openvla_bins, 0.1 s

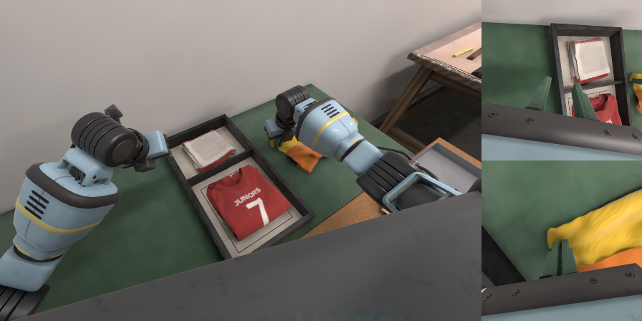R 133 -60 787, -4 49 87, 96 -23 17, 4. L -209 -12 569, 6 11 99, 95 -30 -2, 36. Base. Head -15 52. Camera 1398, 0 -61 -79

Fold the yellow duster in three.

128 128 127 128 128 128 0 128 128 128 128 128 128 84 128 128 128 128 128
